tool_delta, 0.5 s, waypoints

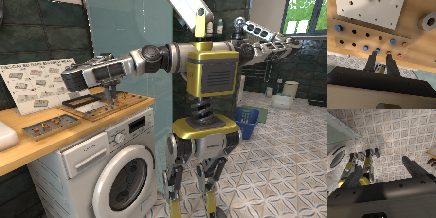R 428 127 1073, 0 100 0, 97 0 25, 110. L -298 291 921, -1 100 -1, 56 1 83, 27. Base. Camera 1257, -1 37 93, 100 2 0

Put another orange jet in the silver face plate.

R500500500 L492528543499500500500 B500500500
